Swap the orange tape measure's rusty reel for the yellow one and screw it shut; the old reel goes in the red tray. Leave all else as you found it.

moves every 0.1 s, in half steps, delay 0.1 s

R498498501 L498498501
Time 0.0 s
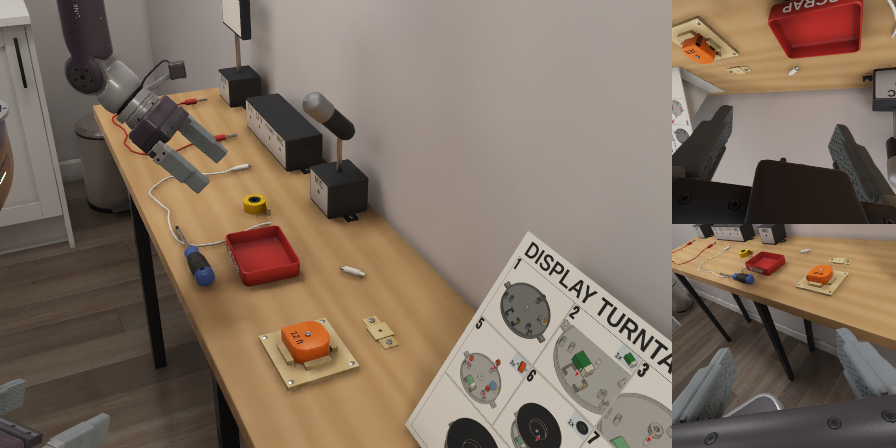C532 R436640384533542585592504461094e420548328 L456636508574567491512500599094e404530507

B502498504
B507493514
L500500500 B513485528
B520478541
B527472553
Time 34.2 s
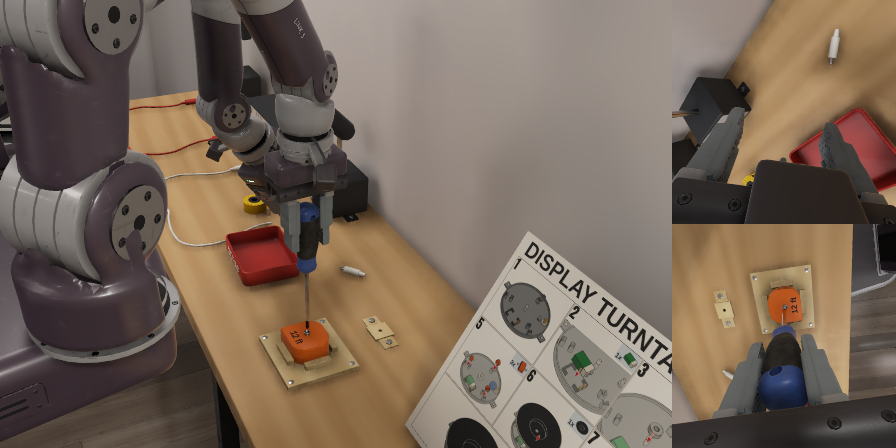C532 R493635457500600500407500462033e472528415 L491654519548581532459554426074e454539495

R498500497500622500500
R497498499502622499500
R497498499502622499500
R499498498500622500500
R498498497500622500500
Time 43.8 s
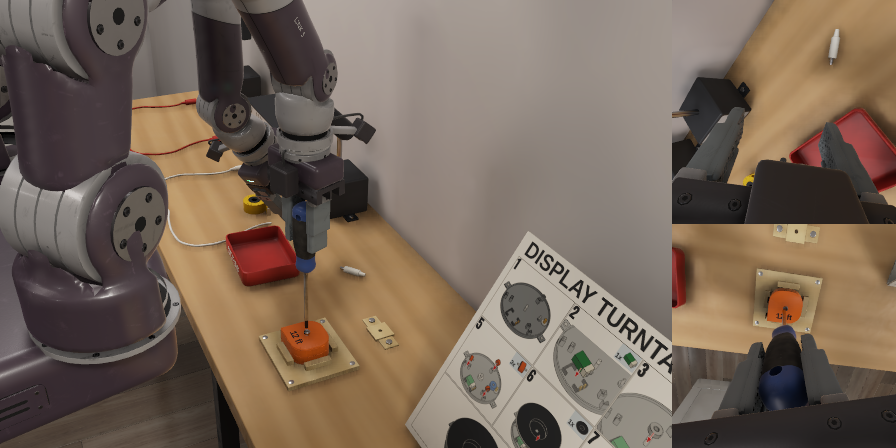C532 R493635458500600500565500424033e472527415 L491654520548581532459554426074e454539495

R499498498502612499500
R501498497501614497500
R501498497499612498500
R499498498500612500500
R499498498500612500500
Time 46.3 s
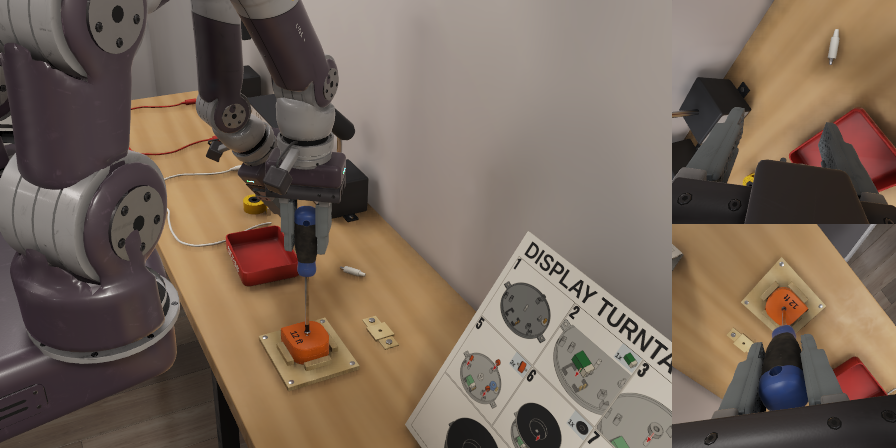C532 R493637457500600499400500505033e472528416 L491654519549581532459554426074e454539495

R499504498503388501500
R499504498503388501500
R497504499501388502500e499508498 Le500498500
R497504499501388502500
R497504499501388502500
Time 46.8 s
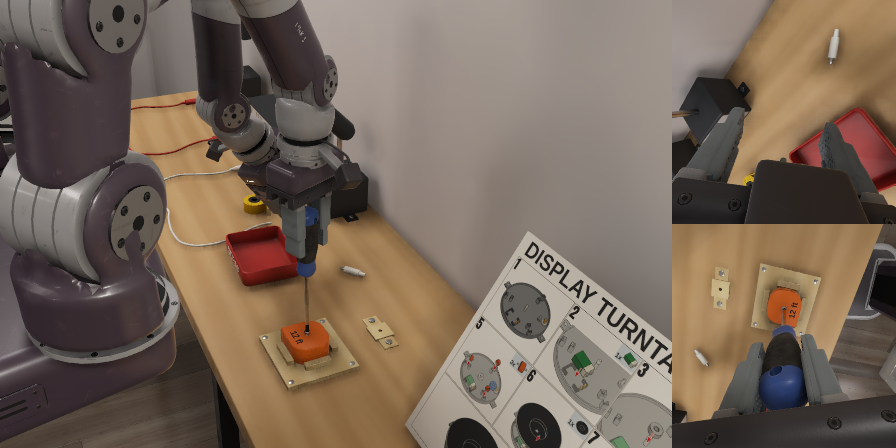C532 R493637457500600499442500418033e472529416 L491654519549581532459554426074e454539495

R497504499501390502500
R497504499501388502500
R496504498501388502500
R496504498501388502500
R496504498501396502500
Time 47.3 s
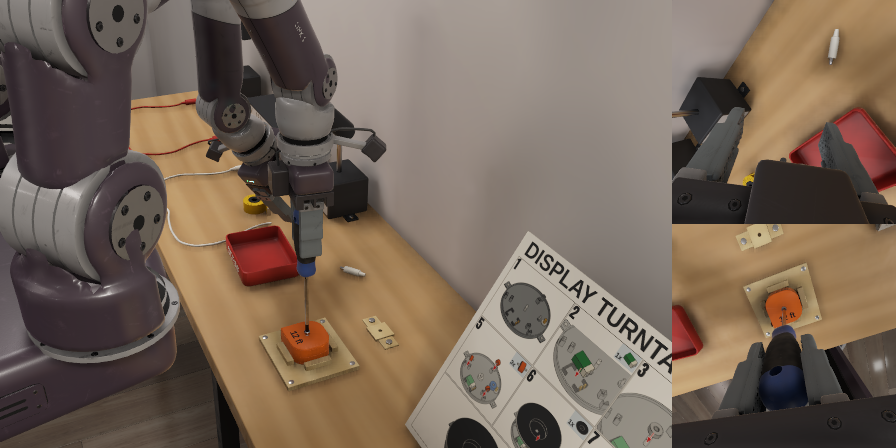C532 R493637457500600499538499408033e472529416 L491654519549581532459554426074e454539495

R498504497501434502500
R498504497501474502500
hold
hold
R499494498501502502500
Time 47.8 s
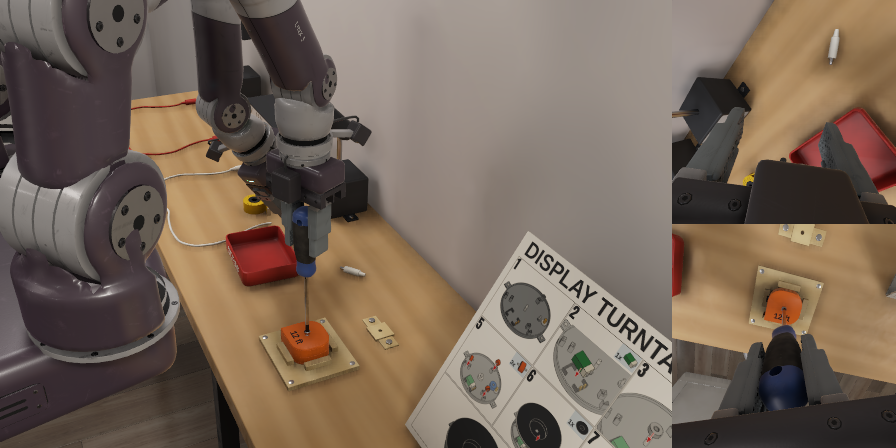C532 R493637457500600500577500436033e472528416 L491654519549581532459554426074e454539495

R499482498501506502500
R500466500500508500500
R501456494500506500500 L497498495500502500460
R514450474499508498500 L498502479501508504460
R529454449495514496500 L501506458499518510460
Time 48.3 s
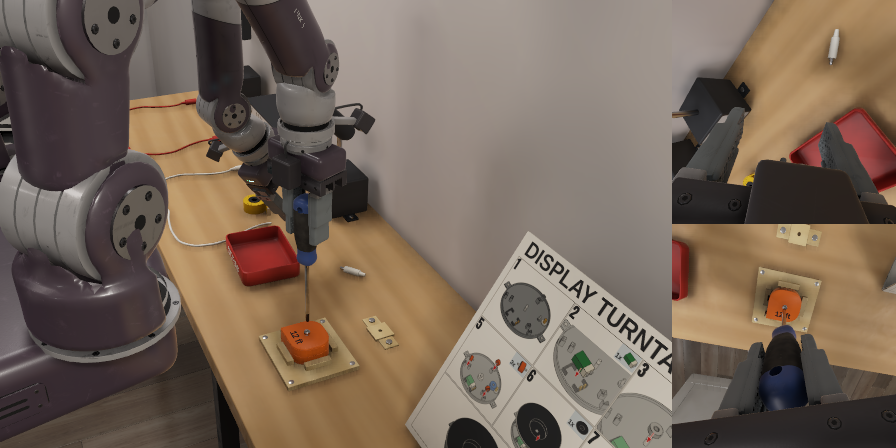C532 R493631457500600500574500433033e471525413 L491654519549581532458554427069e454538495

R543468428492520496500 L505512429499530520484
R553484414492522496500e516476470 L505516407496538527500e514500474
R557492409491524494500e520480472 L505520393497546531500
R557494409491524494500e520484472 L506520387498550533500e519500463
R554492408491524494500e521484474 L505520386498552533500e517500464
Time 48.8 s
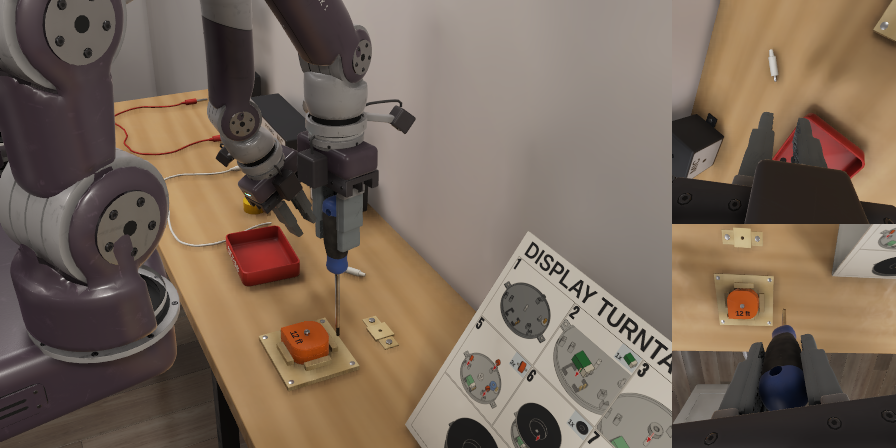C532 R505624439503600495561495421033e473518404 L492658500539590518430542442022e459538485

R554492408491524494500e521488474 L502520385498552533500
R554492408490524492500e520494472 L504520384498552533500
R554492408490524492500e519500471 L503520387498552533500
R552492412491524494500e519500475 L501518398498548530500
R547492420491522494500 L499516409500542524500
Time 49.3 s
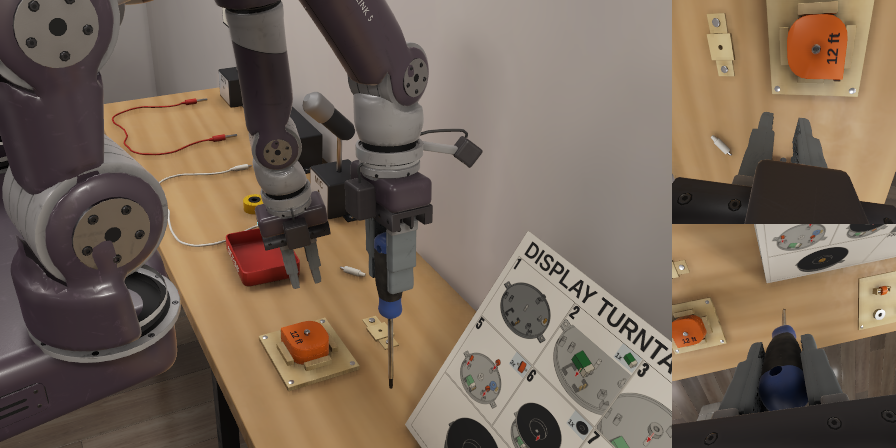C532 R520623416506599488542486410033e478515396 L494664471515599503403515482022e467540466

R535494438494516494500 L499512431498532518500
R523496458495512496500 L499508455499522513500
R510496479 L498502479497512507500
hold
L498498501
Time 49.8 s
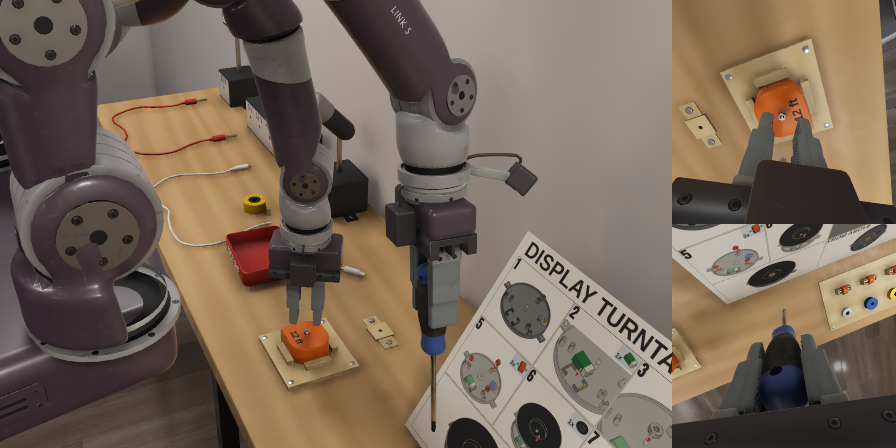C532 R529622402507598483529481406033e482515392 L495667455500600501400500508022e470544455

R497498502499500498500
R497498499
hold
L499500498502500499495
L500516500
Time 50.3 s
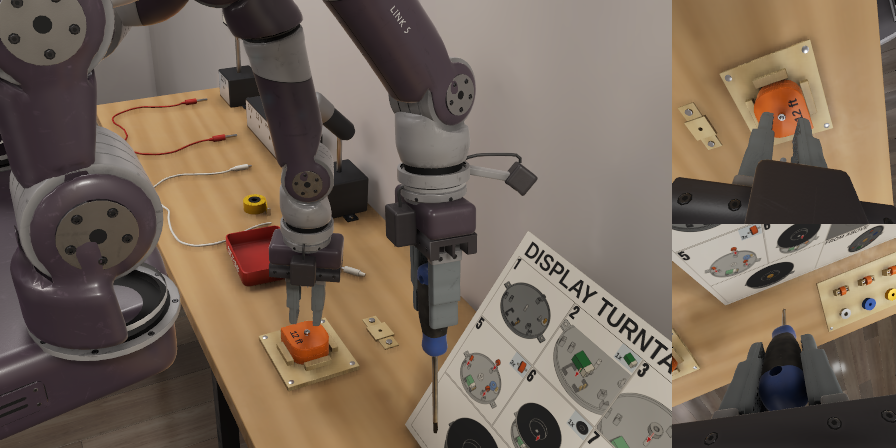C532 R529622402508598482529481406033e482516392 L495667455500600500400500508022e470544455

L502530499
L499532498
L497526499
L496516501
hold
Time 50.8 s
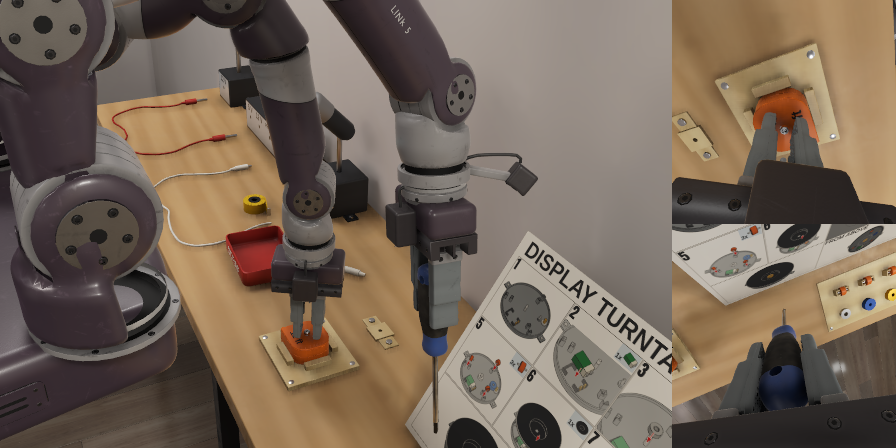C532 R530622402508598482529481406033e482516392 L495673454500600501400500508017e473550454

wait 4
L498498501
hold
hold
hold
L496498501
L496498501499500498491
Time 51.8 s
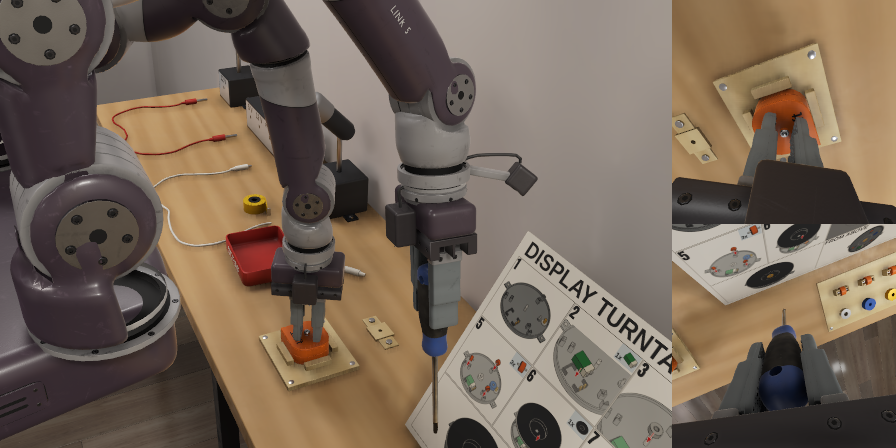C532 R529622402508598482529481406033e482516392 L495674455500600501400500508017e473551455

hold
L498498501500500500497
hold
hold
hold
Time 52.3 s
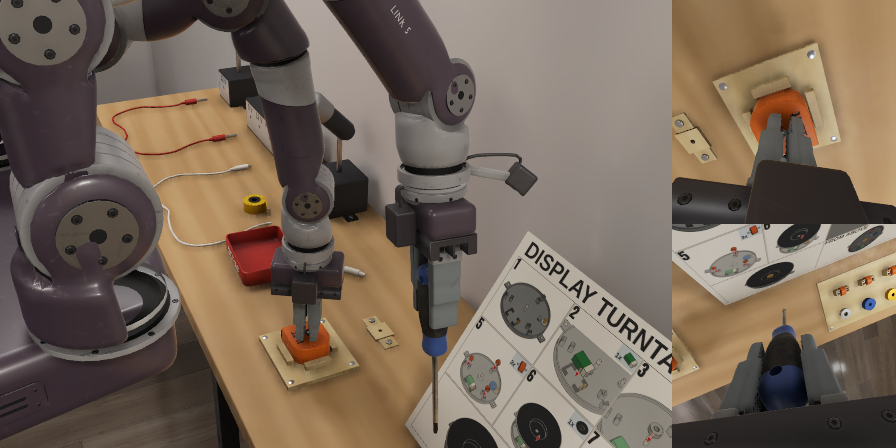C532 R529622402508598482529481406033e482516392 L495674455500600500400500508008e473550455

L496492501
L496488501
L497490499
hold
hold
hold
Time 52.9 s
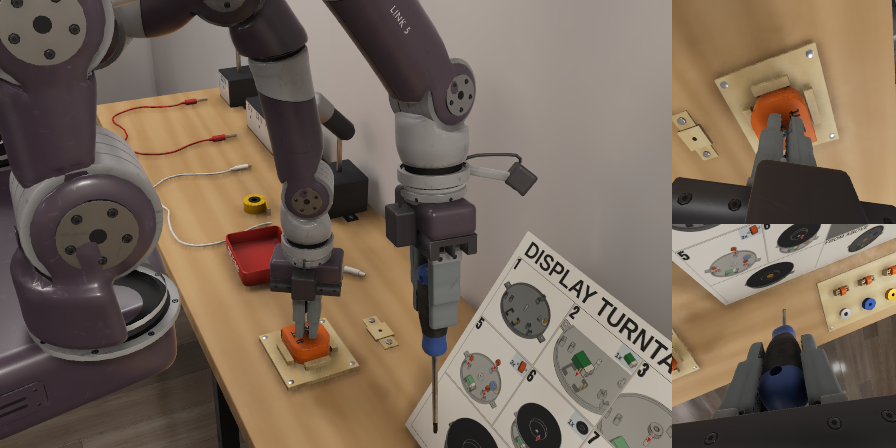C532 R529622402508598482529481406033e482516392 L495672454500600500400500508008e472549455

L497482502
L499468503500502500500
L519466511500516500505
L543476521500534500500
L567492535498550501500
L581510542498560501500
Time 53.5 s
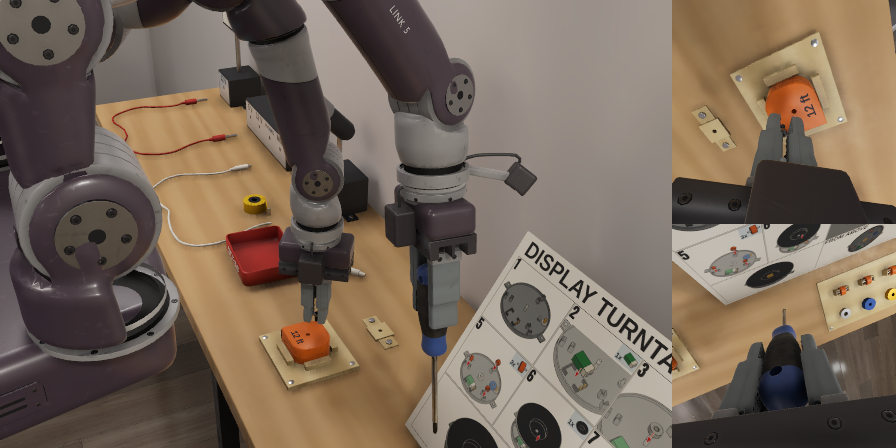C532 R529622402508598482529481406033e482516392 L500666457500600500402500520009e471546456

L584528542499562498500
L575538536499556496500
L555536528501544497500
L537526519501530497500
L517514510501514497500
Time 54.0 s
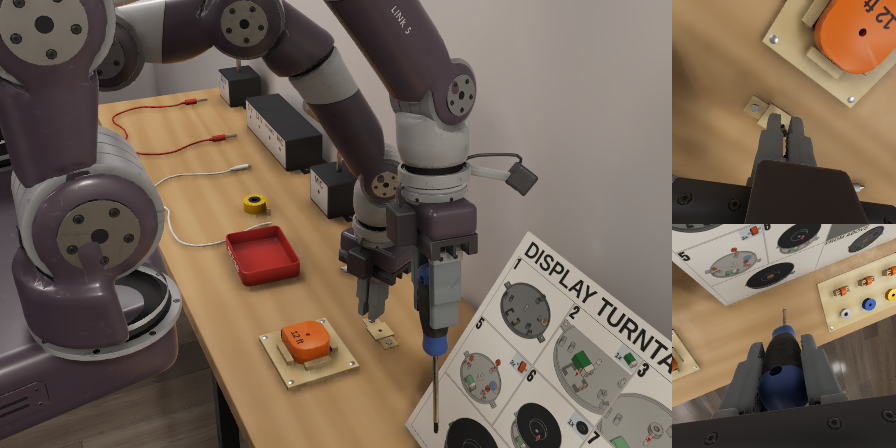C532 R530622402508598482529481406033e482515391 L519673467499600500424499565008e475562462

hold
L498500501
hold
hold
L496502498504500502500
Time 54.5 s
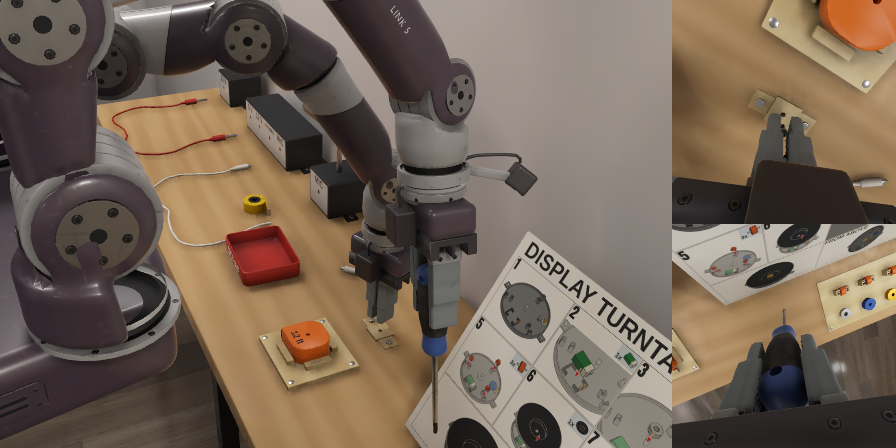C532 R529622402508598482529481406033e482515391 L522675468500600500428500569008e476566463

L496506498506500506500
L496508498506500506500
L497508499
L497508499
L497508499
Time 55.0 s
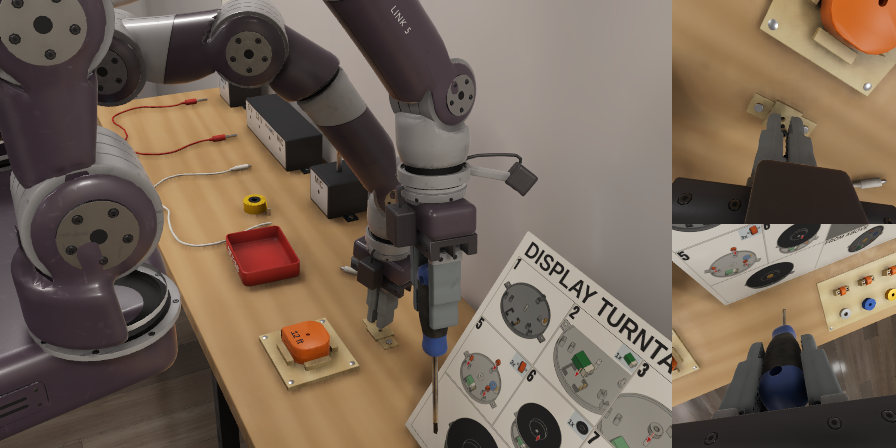C532 R529622402508598482529481406033e482515391 L522677468497600504428495569008e476569461

L498506501
L498506501
hold
L497502499
L496502501
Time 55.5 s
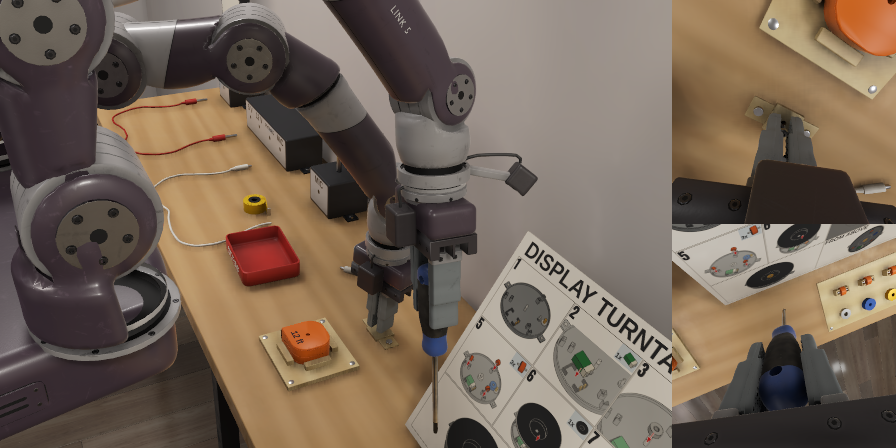C532 R529622402508598482529481406033e482515391 L522679468497600504428495569008e477571462

L496504501
hold
L497502499
hold
L497500499
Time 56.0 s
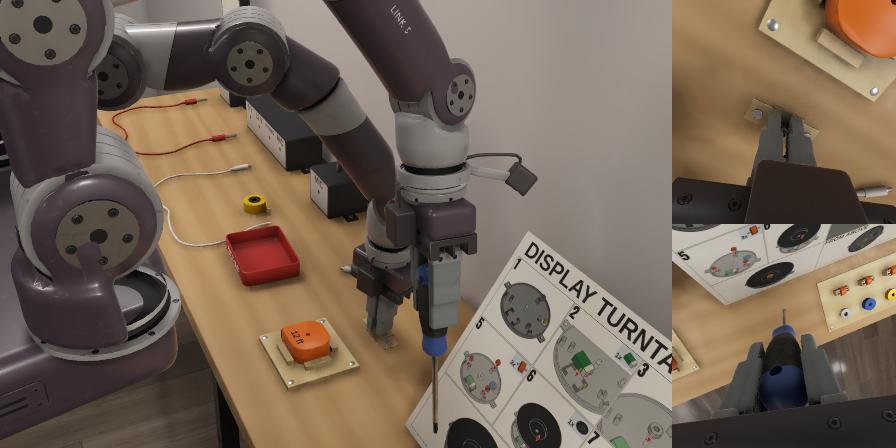C532 R529622402508598482529481406033e482515391 L522681468497600504428495569008e477572461

hold
hold
L498498501500500500514
hold
hold
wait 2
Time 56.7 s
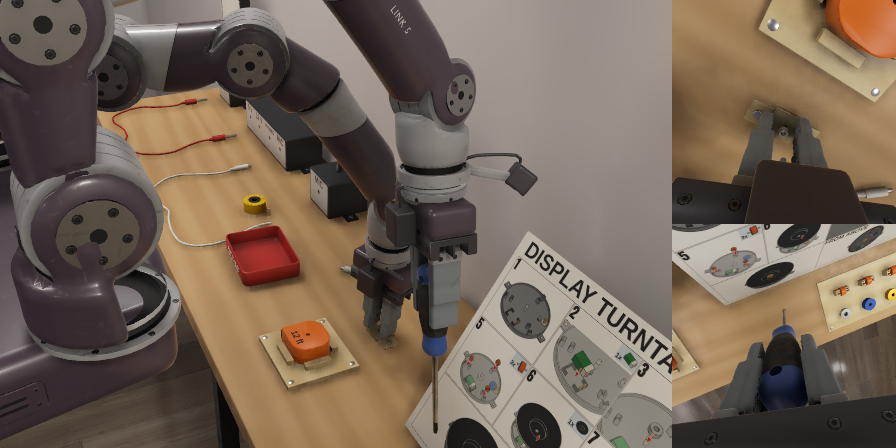C532 R529622402508598482529481406033e482515391 L522681468497600504428495569022e477572461

hold
hold
hold
hold
hold
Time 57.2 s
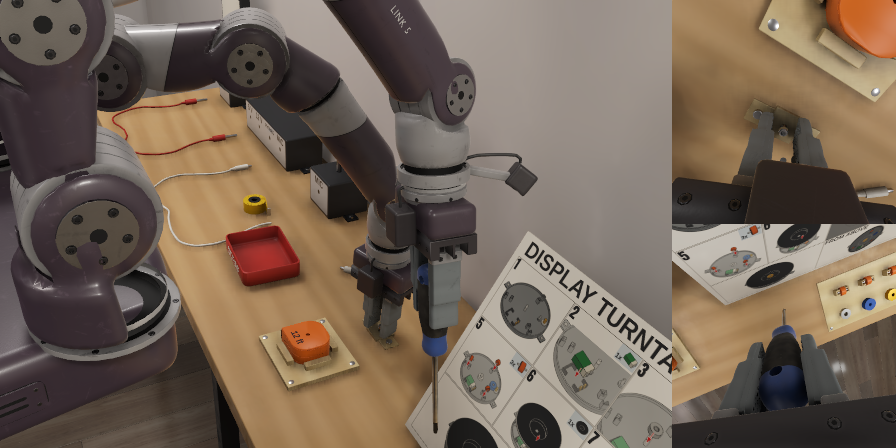C532 R529622402508598482529481406033e482515391 L522681468497600504428495569022e477572461

hold
L496476501
L489454502503500501540
L453446510517500503540
L413448518531498506531
L389446521542500505500
L383444523548502499500
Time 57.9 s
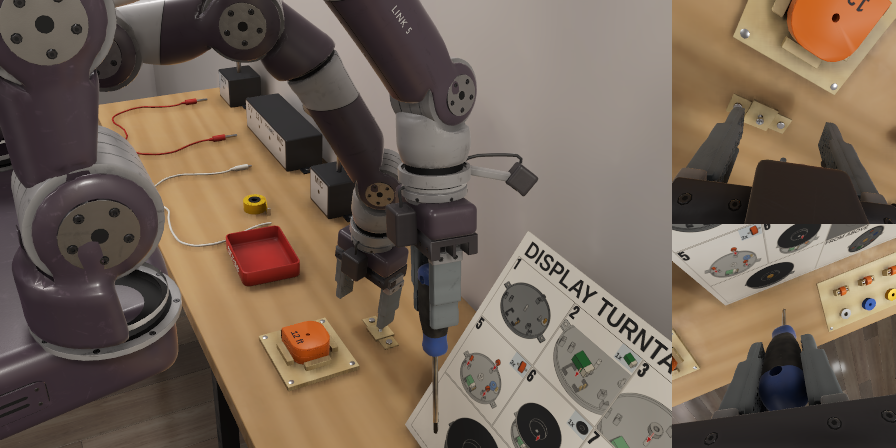C532 R530622402507598482529481406033e482516391 L513671470495599515428486568074e475558459

L399442518547508488500
L421442507541516475500
L449456489528526467500
L478476467515534461500
L496498447500538461500
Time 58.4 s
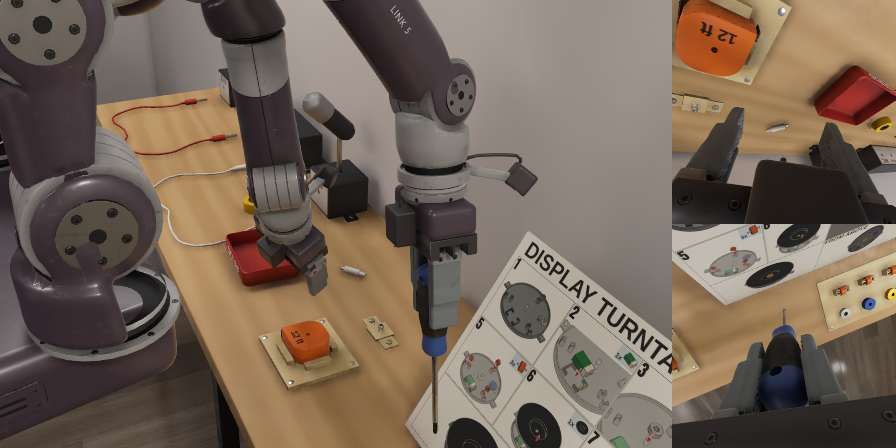C532 R529622402507598482529481406033e482516392 L491657471513587548431473567074e467540445

L502518431487542466500
L500530428479540473500
L495530438481532482500
L495520460486522490500
L495510482
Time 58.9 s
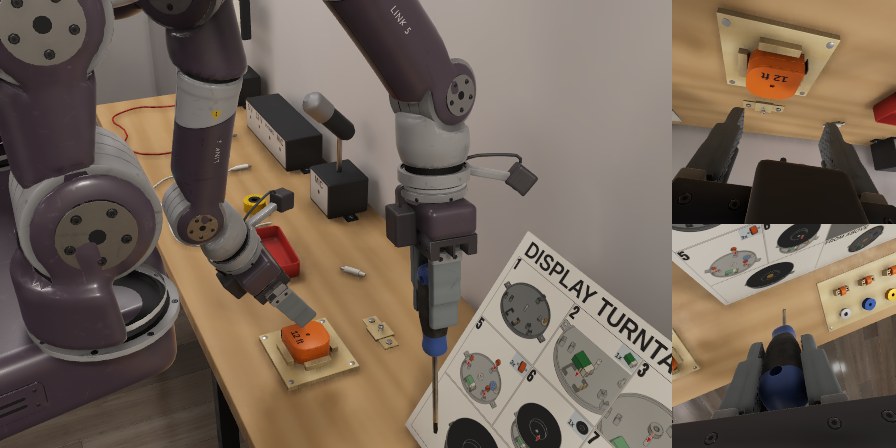C532 R529622402508598482529481406033e482516392 L490661455550581531452496588074e465546437

hold
L498500501499500498500
L498498501
hold
L501504502
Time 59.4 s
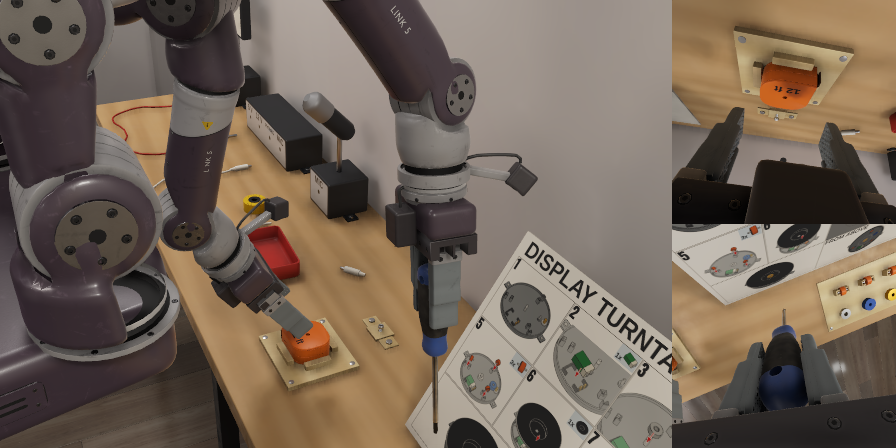C532 R529622402508598482529481406033e482516392 L490663453553581526457500590074e465548437

L512522507
L519536511
L522540512
L521536510
L518530509
